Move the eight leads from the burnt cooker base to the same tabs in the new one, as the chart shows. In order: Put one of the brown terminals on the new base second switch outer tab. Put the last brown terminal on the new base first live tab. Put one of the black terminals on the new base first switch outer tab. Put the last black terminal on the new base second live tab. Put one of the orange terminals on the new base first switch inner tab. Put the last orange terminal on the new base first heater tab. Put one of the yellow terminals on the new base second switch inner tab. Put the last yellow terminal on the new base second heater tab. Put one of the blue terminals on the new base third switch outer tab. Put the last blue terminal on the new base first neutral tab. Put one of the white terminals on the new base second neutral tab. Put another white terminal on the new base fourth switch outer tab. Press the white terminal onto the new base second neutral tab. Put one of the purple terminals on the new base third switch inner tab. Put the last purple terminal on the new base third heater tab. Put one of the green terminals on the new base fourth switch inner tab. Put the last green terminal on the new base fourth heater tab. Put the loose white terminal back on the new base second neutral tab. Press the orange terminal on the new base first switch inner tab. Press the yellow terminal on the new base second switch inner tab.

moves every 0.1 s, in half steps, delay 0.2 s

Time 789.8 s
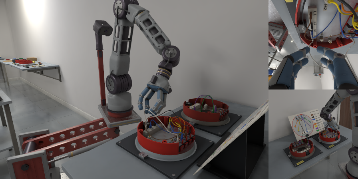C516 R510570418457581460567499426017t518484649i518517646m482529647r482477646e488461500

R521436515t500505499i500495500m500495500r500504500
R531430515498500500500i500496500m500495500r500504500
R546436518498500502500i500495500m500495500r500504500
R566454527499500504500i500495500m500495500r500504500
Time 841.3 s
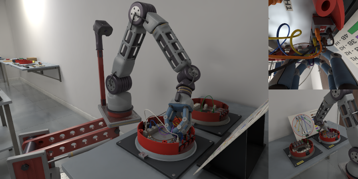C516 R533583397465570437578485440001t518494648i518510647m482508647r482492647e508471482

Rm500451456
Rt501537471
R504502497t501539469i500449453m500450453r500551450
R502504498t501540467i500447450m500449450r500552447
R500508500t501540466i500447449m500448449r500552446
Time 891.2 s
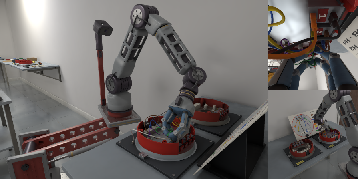C516 R529585392454571446571493430000t517492645i518506645m482510647r482495645e511475476

hold
hold
R495514497t502538471i500452456m500448451r500547455
R498504498t502536474i500454460m500450455r500545459
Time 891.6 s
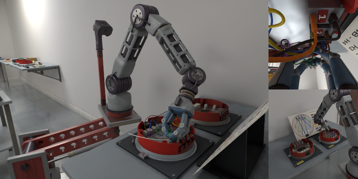C516 R529585392455571446571493430000t517492645i518506644m482510647r482495645e511475476

R498502498t502534476i500456463m500452459r500543463
Rt501533477i500457465m500453461r500542465
Rt501532479i500458467m500454463r500541467
Ri500459468m500455464r500540468
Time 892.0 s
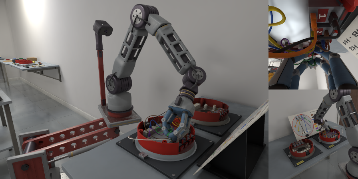C516 R529584392454571447571494430000t518492645i518506645m482510647r482495645e511475476

Rt501531480m500455465r500540469
Ri500460469m500456466
Rr500539469
hold
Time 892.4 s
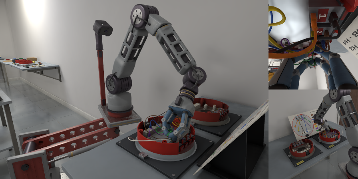C516 R529584392454571447572494430000t518492646i518506645m482510647r482495645e511475476

hold
Rt500530481i500460470m500456467r500539470
hold
hold
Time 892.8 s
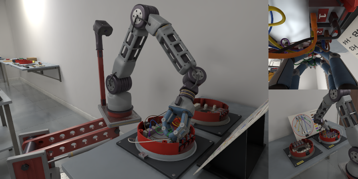C516 R529584392454571447572494430000t518492646i518506645m482510647r482495645e511475476

hold
hold
hold
hold
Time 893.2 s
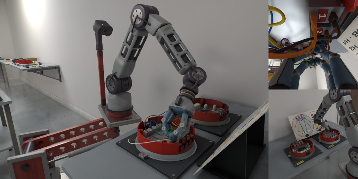C516 R529584392454571447571494430000t517492646i518506645m482510647r482495645e511475476

hold
hold
hold
hold
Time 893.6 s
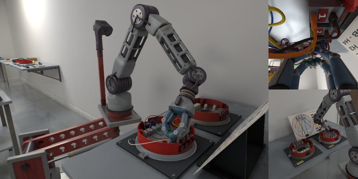C516 R529584392454571447571494430000t517492646i518506645m482510647r482495645e511475476

hold
hold
hold
hold
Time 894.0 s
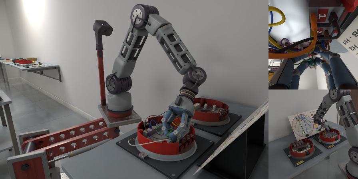C516 R529584392454571447571494430000t517492646i518506645m482510647r482495645e511475476

hold
hold
hold
hold
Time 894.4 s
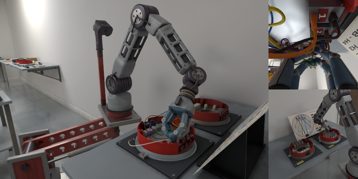C516 R529584392454571447571494430000t517492646i518506645m482510647r482495645e511475476

R498502500
R498500500t501531480i500459469m500455465r500540469
hold
Rt501531479i500458467m500455464r500540468
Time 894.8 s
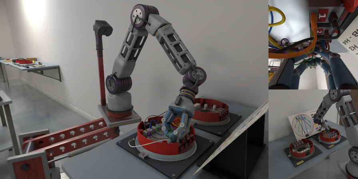C516 R529584392454571447571494430000t517492646i518506645m482510647r482495645e511475476

R500500500
hold
Rt501521488i500469480m500456466r500539470
Rt500487499i500510501m500470482r500526484
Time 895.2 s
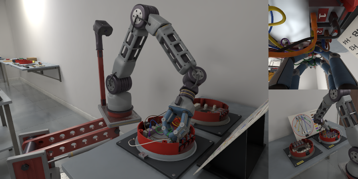C516 R529584392454571447571494430000t518492646i518506645m482510647r482495645e511475476

Rt500485498
Rt500486497i500510500
Rt500493501i500513502m500470483
Rt500503502i500516504
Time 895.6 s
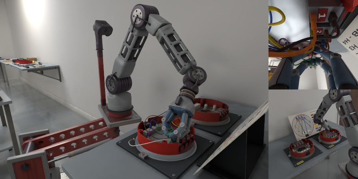C516 R529584392454571447571494430012t518481644i518509645m482510647r482494645e511475476

R500500498t500507502i500518505m500479490r500518490
hold
Rt500505500i500503503
Ri500502503
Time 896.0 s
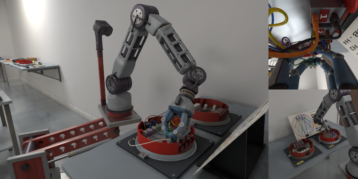C516 R529584392454571447571494430015t518482645i518513645m482510647r482494645e510475476

hold
Ri500505504
Ri500508504
Ri500511503
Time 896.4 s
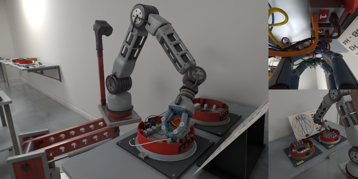C516 R529584392454571447572494430010t518485646i518511646m482510647r482494645e510475476

R497502496495496497500
R498500498493488493500
R498498498490486492500
R500496498490486492500
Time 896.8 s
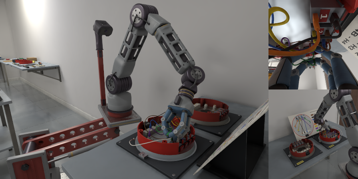C516 R529584392458571443574490434011t518485645i518512647m482510647r482494645e509473478

R500498498493490495500
R500498498i500501499
Ri500501498
Ri500502497
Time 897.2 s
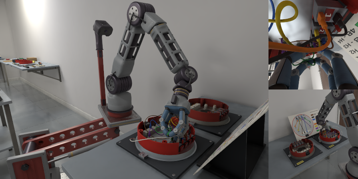C516 R529583392465569437578485440012t518486645i518514647m482510647r482494645e506471480

hold
Ri500503500
Ri500503503
hold
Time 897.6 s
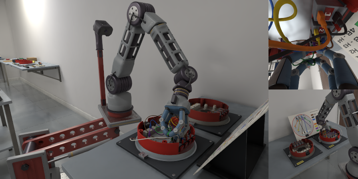C516 R529583392465569437578485440013t518486645i518515644m482510647r482494645e506471480

hold
Ri500500502
hold
Ri500500502
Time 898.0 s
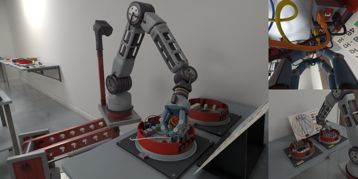C516 R529583392465569437578484440013t518486645i518514647m482510647r482494645e506471480

R500500498500500500500
Ri500502501
R500498500i500503500
hold
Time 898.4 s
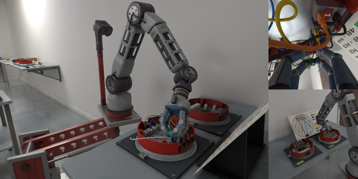C516 R529583392466569437579485440011t518486645i518513648m482510647r482494645e506471480

hold
Ri500502499
Rt501506501i500495499
Ri500491499
Ri500492499
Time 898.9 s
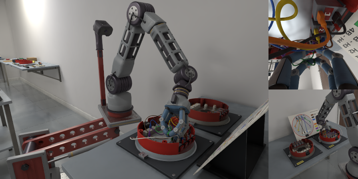C516 R529583392465569437578485440011t518486646i518513646m482510647r482494645e506471480

Rt500505500
Rt500507500
Rt500509499
Rt500510497
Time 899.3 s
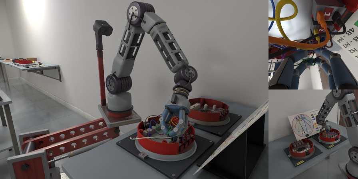C516 R529583392465569437578485440003t518490648i518509647m482510647r482494645e506471480

hold
Rt500500498
Rt500500497
Rt500500496
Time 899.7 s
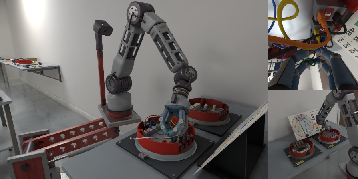C516 R529583392465569437579485440003t518492648i518510647m482510647r482494645e506471480

Rt500502496
Rt501505496i500497499
Rt500502500i500493497m500491496r500504499
Rt500512495i500478488m500476487r500519490
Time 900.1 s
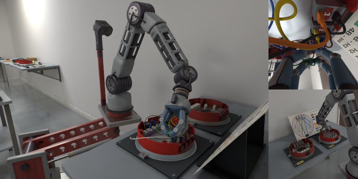C516 R529583392465569437578485440003t518490644i518509647m482510647r482494645e506471480

Rt500521489i500465477m500463476r500532479
Rt500525485i500463473m500459471r500537473
Ri500464474r500537474
hold
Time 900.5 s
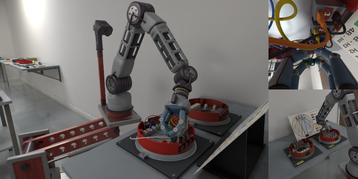C516 R529583392465569437578484440000t519491645i518506645m482509647r482493645e506471480

Rr500536475
hold
hold
hold
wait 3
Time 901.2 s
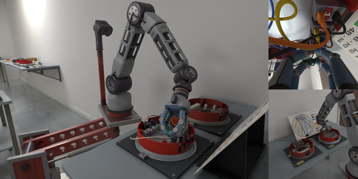C516 R529583392465569437578484440000t518491645i518506645m482509647r482493645e506471480

hold
R498510498t500526484i500461471m500458468r500539471
R496520499t500527483i500461470m500457467r500540470
R496526499t500529482i500458467m500455464r500542467
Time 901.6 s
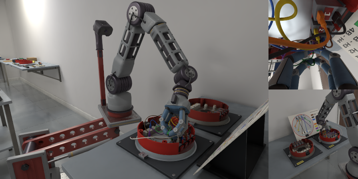C516 R529583392465569437578484440000t518491644i518507645m482509647r482493645e506471480

R498528498t500531479i500454461m500452458r500545461
R498526498t501534475i500451454m500449451r500548454
Rt501535473i500450450m500447447r500549451
Ri500450451r500549452
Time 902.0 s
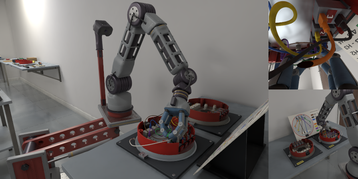C516 R529585391466569437578484440000t517493643i518507645m482509647r482494645e507472479

Rt501534474m500447448
hold
R498510500
R500498500
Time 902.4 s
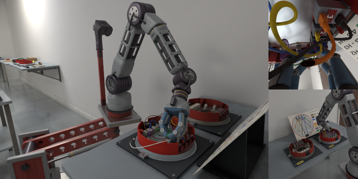C516 R528585391466570437578483440000t517493643i518507645m482509647r482495644e507472479

R500494500
hold
hold
hold
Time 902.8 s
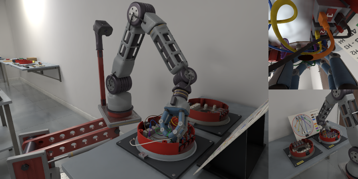C516 R528585391465570437578484440000t518493643i518507646m482509647r482495644e507472479

Rt500505496i500474483
Rt500491500i500510499
Rt500490500
R498498502t500491499i500511498
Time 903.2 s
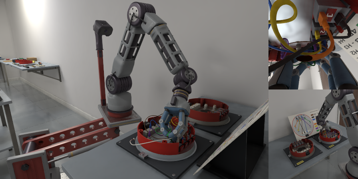C516 R529584391465569437578484440001t518490643i518507645m482509647r482495644e507472479

Rt500499500i500512500
Rt500505500i500511502
hold
Rt500505500i500496503
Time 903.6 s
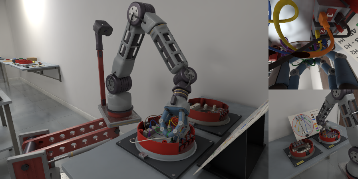C516 R528584392465569437578485440016t518485643i518517643m482509647r482495644e506472479

Ri500490502
Ri500489502
Ri500492502
Ri500501501
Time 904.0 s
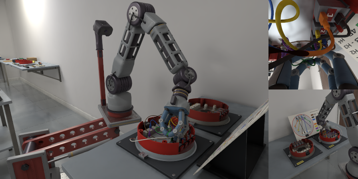C516 R528584392466569437579485440006t518489643i518511646m482509647r482495644e506472479

Ri500507499
R503498504
R507496507i500504499
R507492507i500503500
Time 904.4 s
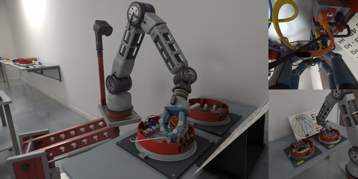C516 R529584392465569437578485440008t518490643i518513646m482509647r482495644e506472480

R507488507
R507486507i500500501
R507484507i500499500
R505480507
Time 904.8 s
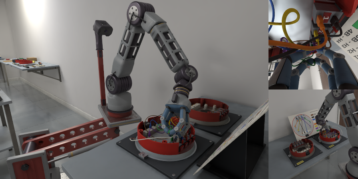C516 R530582393466569437579484440011t518489643i518516646m482509647r482495644e506471481

R505478507
R503486504
hold
hold
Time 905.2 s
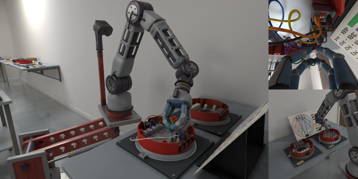C516 R531578395466569437578484440010t518490643i518515646m482509647r482495644e505469484

Rt500502504i500493501
hold
hold
hold
hold
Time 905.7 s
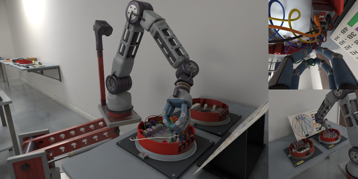C516 R531578395465569437578484440003t518491646i518510647m482509647r482495644e505469484

hold
hold
hold
hold
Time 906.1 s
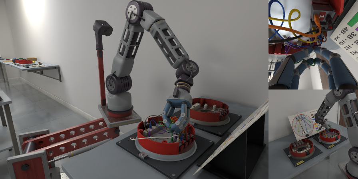C516 R531578395465569437578484440001t518492647i518508647m482509647r482495644e505469484

R500494500507500495500
R498486498516500489500
R497480496522502484500
R497476496527502479500
R497476496528502477500
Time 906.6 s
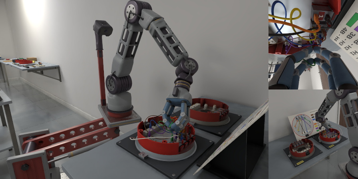C516 R531576395469576443577485439001t518492647i518508647m482509647r482495644e501468485

R497476496528504477500
R497480496531504478500
R495482495531502478500
R493484495531502478500
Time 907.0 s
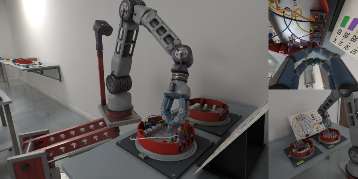C516 R531572394482590461573486434001t518492647i518508647m482509647r482495644e495466485

R493486497531502480500
R491488497531502480500
R489490498531504480500
R485490496531504480500
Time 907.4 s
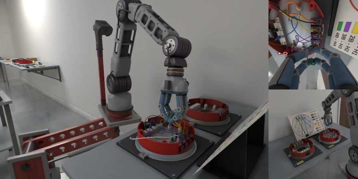C516 R530568394496599484571491430001t518492647i518508647m482509647r482495644e491467480

R477494498529504481500
R462502503524502484500
R452514504518502489500
R454538504511502494500
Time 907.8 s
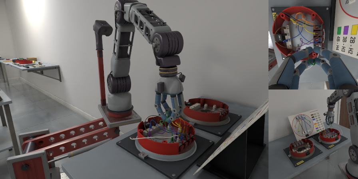C516 R526567394510599506568497427001t518492647i518508647m482509647r482495644e488470473

R464558504
R480560501
R492548499
R498528498
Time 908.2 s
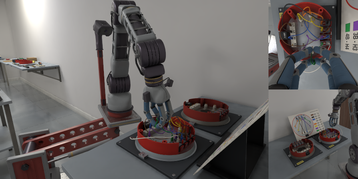C516 R517576395514598512567499426001t518492647i518508647m482509647r482495644e486472468

hold
hold
hold
R502506502501500494500
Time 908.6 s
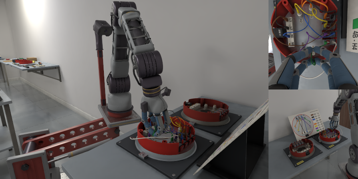C516 R517581395514598512567500426001t518492647i518508647m482509647r482495644e486472467

R503512504504500487500
R501518506504502485500
R501520506502502487500
R503518506503502491500
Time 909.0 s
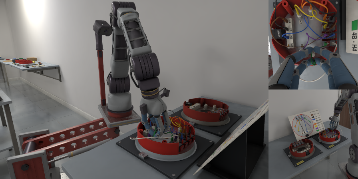C516 R517583396521597514567496425001t518492647i518508647m482509647r482495644e485473466

R503514504
R502508502
hold
hold
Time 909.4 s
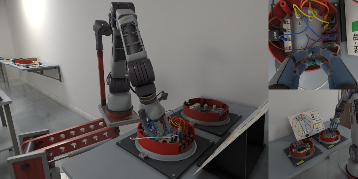C516 R518586397525596515566494425001t518492647i518509647m482509647r482495644e484474464

hold
R500502502
hold
R500504502
R500506500
R502506500
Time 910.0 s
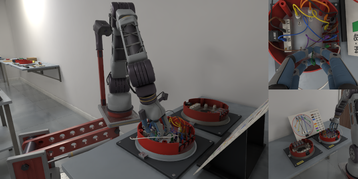C516 R518586397525596515566494425001t518492647i518509647m482509647r482495644e484474464

R502506502
R500506500
R498504498
R498504500502498500500
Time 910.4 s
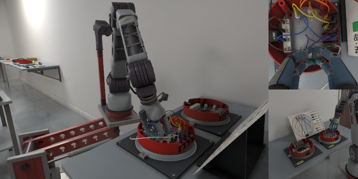C516 R518587397525596515566494425001t518492647i518509647m482509647r482495644e485474464

R497504505
hold
hold
R500504502
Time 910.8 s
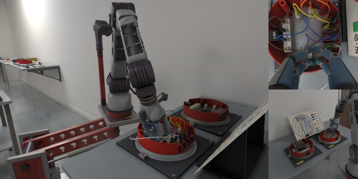C516 R518587397525596515566494425002t518492647i518509647m482509647r482495644e484474464

R502506500
R502512500
R500518502
R500524502
